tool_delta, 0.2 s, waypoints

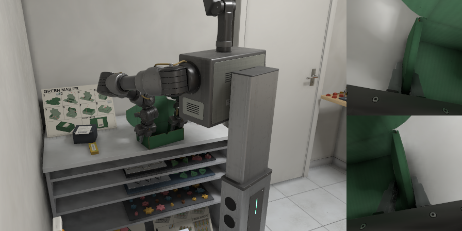R 2 700 1638, -22 91 35, 85 0 53, 29. L -180 704 1523, -24 90 36, 84 1 55, 10. Base. Camera 728, 0 34 94, 100 1 0

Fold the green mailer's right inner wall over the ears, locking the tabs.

R502507500500501500494 L496501512499506501499 B500500500
